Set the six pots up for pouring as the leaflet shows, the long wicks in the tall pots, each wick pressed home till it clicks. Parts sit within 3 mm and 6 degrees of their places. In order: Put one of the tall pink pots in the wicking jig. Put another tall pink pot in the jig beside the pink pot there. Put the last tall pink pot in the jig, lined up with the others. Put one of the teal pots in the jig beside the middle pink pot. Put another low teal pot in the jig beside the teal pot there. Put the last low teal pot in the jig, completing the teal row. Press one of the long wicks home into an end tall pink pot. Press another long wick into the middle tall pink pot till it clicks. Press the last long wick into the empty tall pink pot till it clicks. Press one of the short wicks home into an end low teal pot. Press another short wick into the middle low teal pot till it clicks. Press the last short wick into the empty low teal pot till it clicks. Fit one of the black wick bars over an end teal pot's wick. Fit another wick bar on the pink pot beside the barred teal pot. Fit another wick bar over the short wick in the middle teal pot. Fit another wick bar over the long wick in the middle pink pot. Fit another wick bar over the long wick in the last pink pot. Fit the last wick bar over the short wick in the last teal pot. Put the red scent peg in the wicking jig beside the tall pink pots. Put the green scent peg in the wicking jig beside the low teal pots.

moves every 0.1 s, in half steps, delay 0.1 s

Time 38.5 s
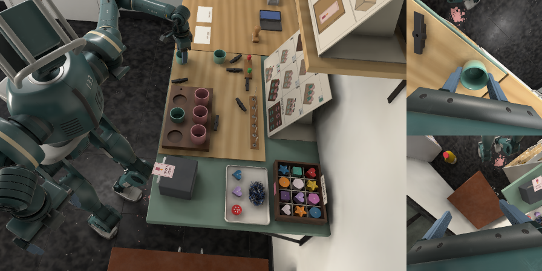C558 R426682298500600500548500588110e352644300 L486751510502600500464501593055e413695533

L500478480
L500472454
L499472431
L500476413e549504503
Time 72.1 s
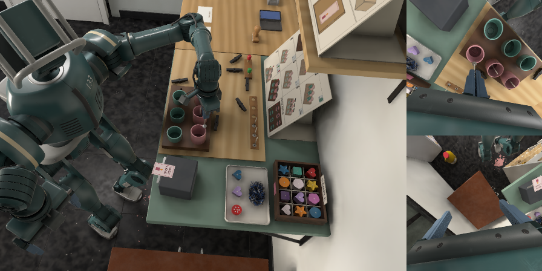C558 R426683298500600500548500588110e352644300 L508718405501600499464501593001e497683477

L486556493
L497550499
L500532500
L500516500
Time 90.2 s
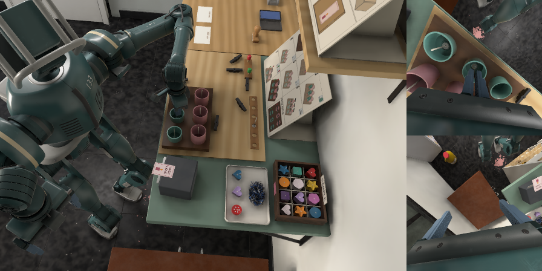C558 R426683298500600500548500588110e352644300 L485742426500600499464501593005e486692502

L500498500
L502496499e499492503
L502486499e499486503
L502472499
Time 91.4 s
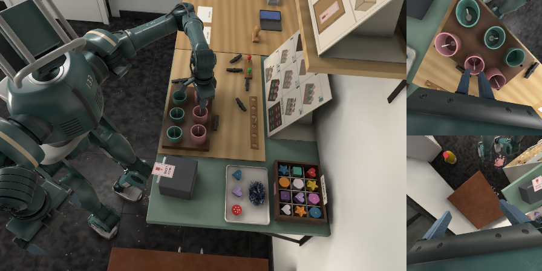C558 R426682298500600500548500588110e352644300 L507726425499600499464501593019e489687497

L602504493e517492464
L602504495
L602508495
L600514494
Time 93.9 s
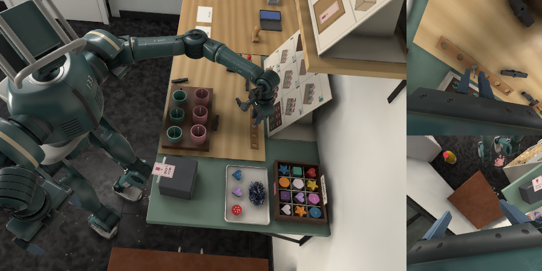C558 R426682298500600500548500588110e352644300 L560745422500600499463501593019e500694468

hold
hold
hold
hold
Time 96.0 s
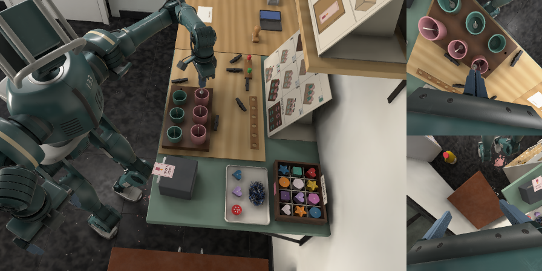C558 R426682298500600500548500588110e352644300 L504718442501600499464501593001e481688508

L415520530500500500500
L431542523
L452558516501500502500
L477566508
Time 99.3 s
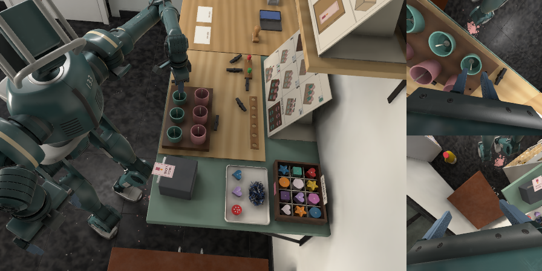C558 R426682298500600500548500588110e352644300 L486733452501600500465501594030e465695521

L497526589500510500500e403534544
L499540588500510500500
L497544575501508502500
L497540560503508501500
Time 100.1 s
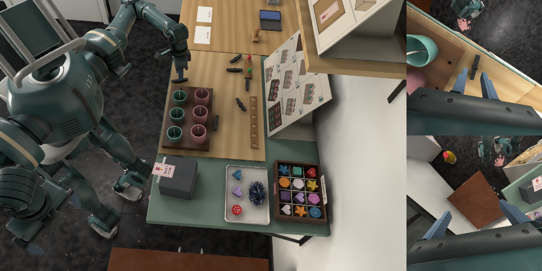C558 R426682298500600500548500588110e352644300 L484746478501600500475500597030e434702533

L500500500500500500500
hold
L500502500
L500510500
L500518500
L500526500
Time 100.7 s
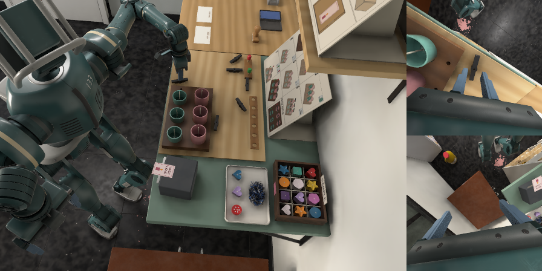C558 R426682298500600500548500588110e352644300 L484747478501600500475500597030e434702533

L500530500
L500524500e494506502
L500516500
hold
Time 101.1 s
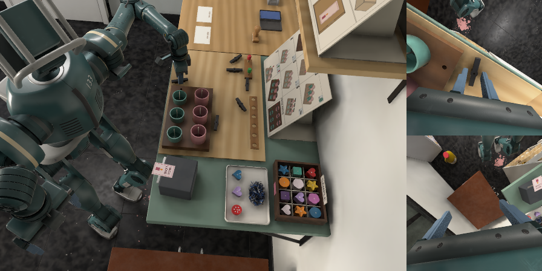C558 R426682298500600500548500588110e352644300 L484752478501600500475500597030e433702533

L500502500
L500500500500500500480
hold
hold
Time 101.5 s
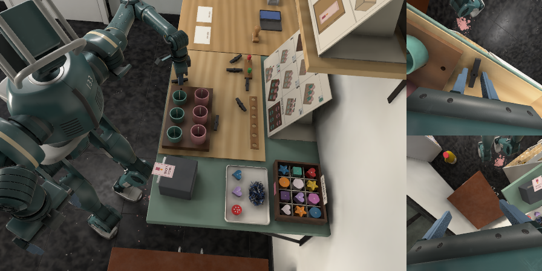C558 R426682298500600500548500588110e352644300 L484753478501600500475500597030e433703533

hold
hold
hold
L500498500
L500486500
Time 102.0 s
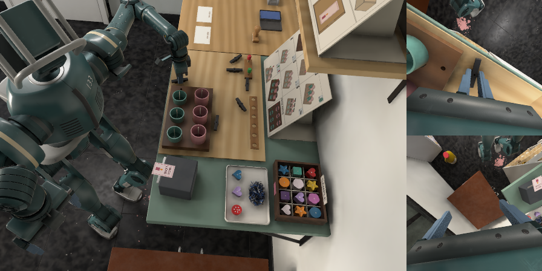C558 R426682298500600500548500588110e352644300 L484753478501600500475500597016e433703533

L501470497500498500500
L501450487500486500500
L499438472500472500500
L500440454500466500500
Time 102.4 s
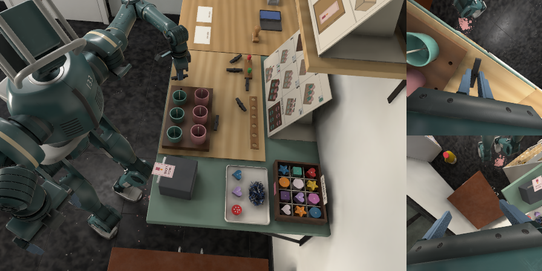C558 R426682298500600500548500588110e352644300 L484745476501600500467501594016e435702533

L500450439500464500500
L500458428500464500500
L498466425498464501500
L496472421498464501500
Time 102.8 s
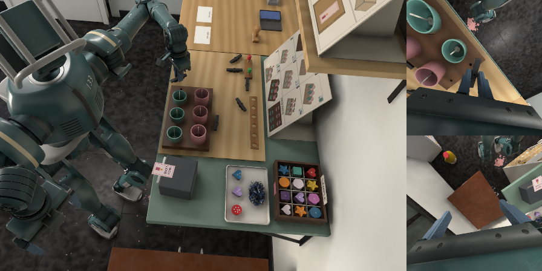C558 R426682298500600500548500588110e352644300 L484734462501600500443500582016e451699529

L496478421500464500500
L497482418499464498500
L499484418497464499500e574468440
L497486416498464501500e570464435
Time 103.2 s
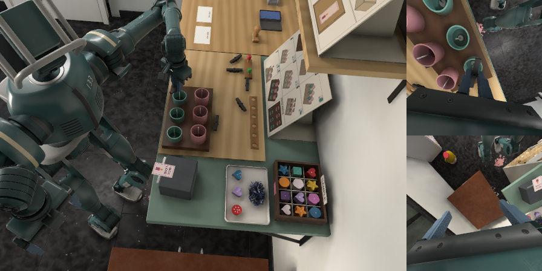C558 R426682298500600500548500588110e352644300 L484729444501600500423501564016e470693518

L497490418500464500500
L497494418499462498500
L497496416497462499500
L499500416497464499500
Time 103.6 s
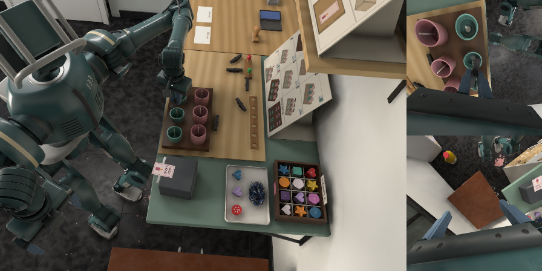C558 R426682298500600500548500588110e352644300 L483727426501600500408501540016e485686502

L499506418497464499500
L497512423498466501500
L496518436500470500500e522488436
L500522459499478498500
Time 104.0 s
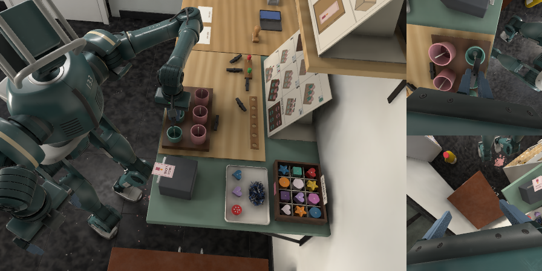C558 R426683298500600500548500588110e352644300 L483729408500600500401500515016e494683484

L500518480499488498500
L499512494498494501500
hold
L500500500
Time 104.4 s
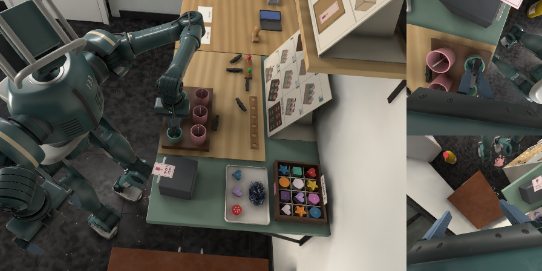C558 R426682298500600500548500588110e352644300 L483732404501600500400501506016e496682478

hold
L500500500
L500508500
L499514503
L499516503
L500516500
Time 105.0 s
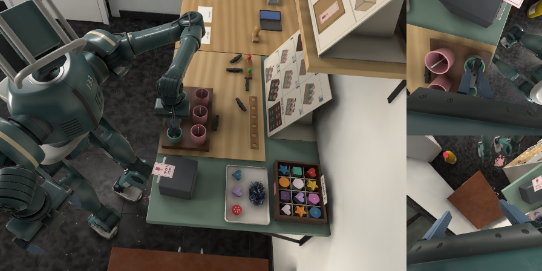C558 R426682298500600500548500588110e352644300 L483733404501600499400501506016e496683478

L500516500
L500514500
L500514500
L500514500
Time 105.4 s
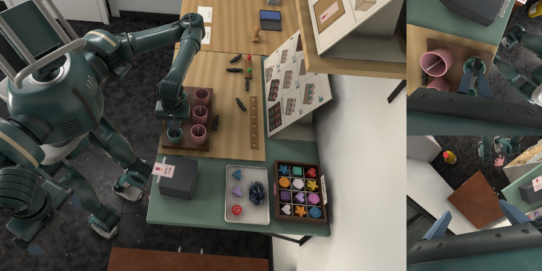C558 R426682298500600500548500588110e352644300 L483737404501600500400501506016e497685478

L500514500
L498514501
L498512501
L500510500
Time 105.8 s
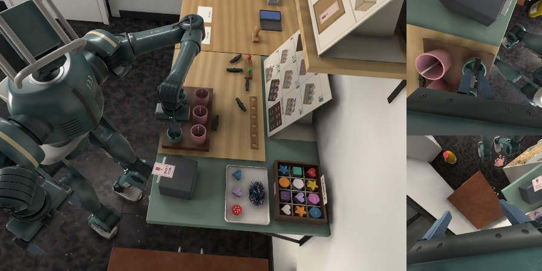C558 R426682298500600500548500588110e352644300 L483740404501600499400501506016e497686478

L500506500
hold
L500502500
hold
L500502500500500500510
L500502500500500500506
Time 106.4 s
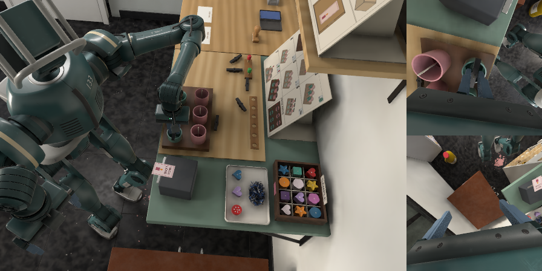C558 R426682298500600500548500588110e352644300 L483742404501600500400501506016e497687478

hold
hold
L500496500
L502484499
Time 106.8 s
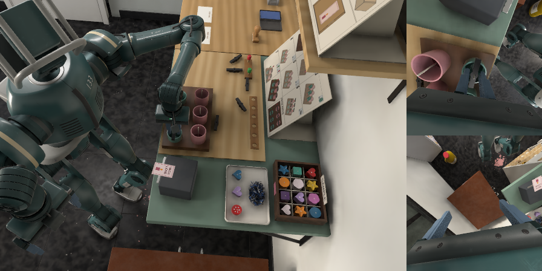C558 R426682298500600500548500588110e352644300 L483742404501600500400501506022e497687478

L504472500
L514460507
L530454513
L555458526
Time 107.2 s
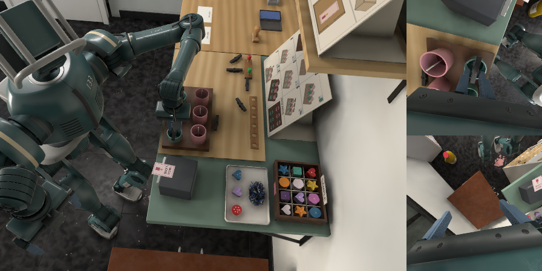C558 R426683298500600500548500588110e352644300 L484736405501600499400501506022e496685479

L577466537
L589474540e485498537
L593482543e487498530
L593496543e491506524
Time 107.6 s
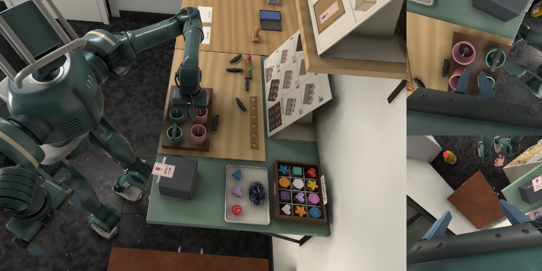C558 R426682298500600500548500588110e352644300 L499728412501600499400501506022e493684487

L590510542e493508518
L577534537501500502500e497516512
L560554529
L533566516
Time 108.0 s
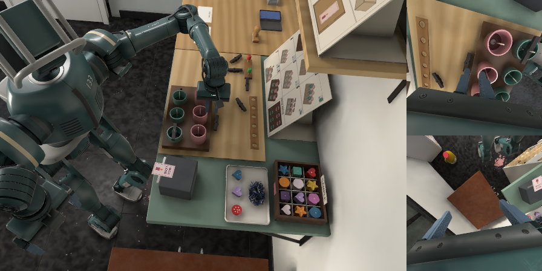C558 R426683298500600500548500588110e352644300 L518730421500600499400500506022e492686491

L511566506
L503552501
L499532498
L499514498
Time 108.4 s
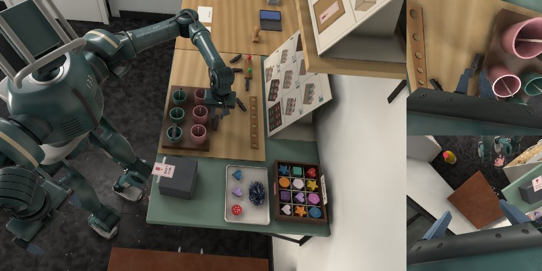C558 R426682298500600500548500588110e352644300 L523743424499600500400499506022e492691492

hold
hold
L498500501
hold
L500506500
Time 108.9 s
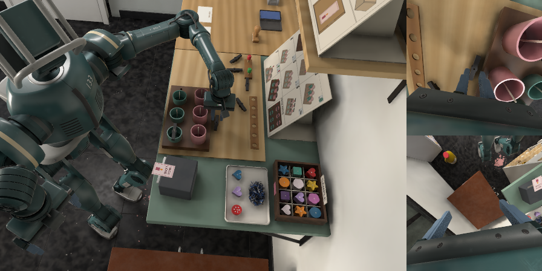C558 R426682298500600500548500588110e352644300 L523745423500600500400500506022e492692492

L500514500
L501524502
L501530502
L500528500
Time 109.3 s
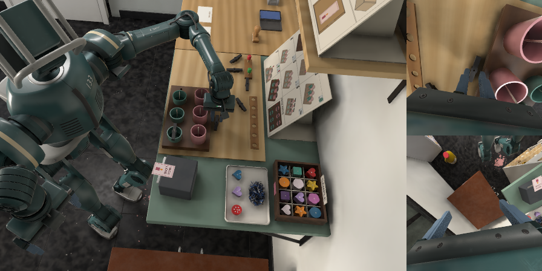C558 R426682298500600500548500588110e352644300 L523748423500600499400500506022e492693492

L500518500
L500510500
L500504500
hold
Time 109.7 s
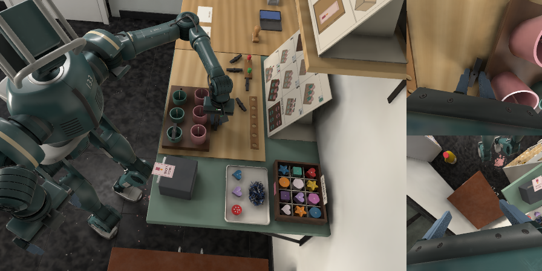C558 R426682298500600500548500588110e352644300 L523753424500600500400500506022e492694492

L500500500500500500488
hold
hold
hold
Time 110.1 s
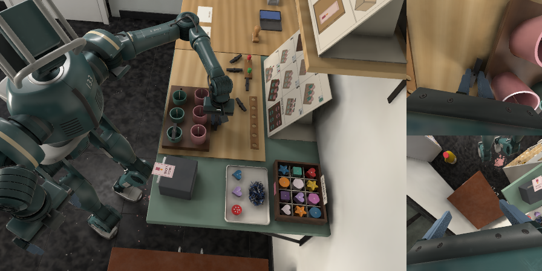C558 R426682298500600500548500588110e352644300 L523753424500600500400500506016e492694492

L500498500
L500484500
L500464500
L499438498
L496414495500498500500e498464496
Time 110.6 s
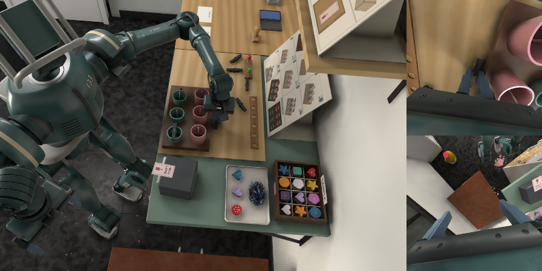C558 R426682298500600500548500588110e352644300 L523749424500600499400500506016e492693493

L486404482502496499500e503458486
L470408465502494499500
L453432446500494500500
L441456434500494500500
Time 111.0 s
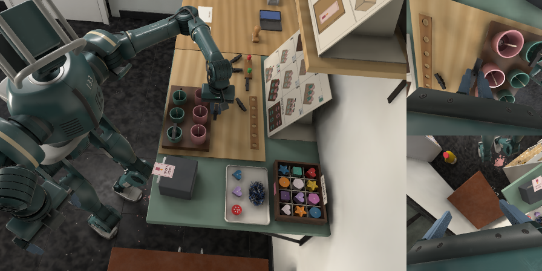C558 R426682298500600500548500588110e352644300 L519729420501600500400501503016e492685489

L441480434500494500500
L448502444
L464514463498496501500
L481516480
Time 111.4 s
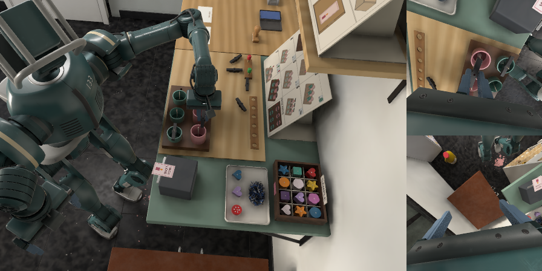C558 R426683298500600500548500588110e352644300 L507724406501600500400501499016e496682479

L492510491
hold
hold
hold
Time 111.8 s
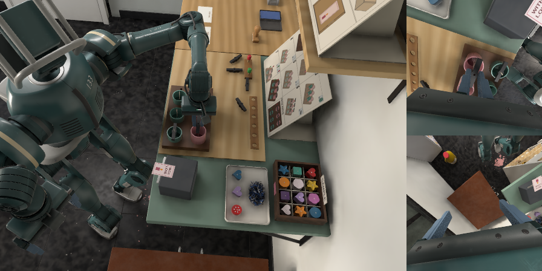C558 R426682298500600500548500588110e352644300 L504726403501600499400501498016e496682477

L503508501
L505516502
L503516501
L500514500
L500514500
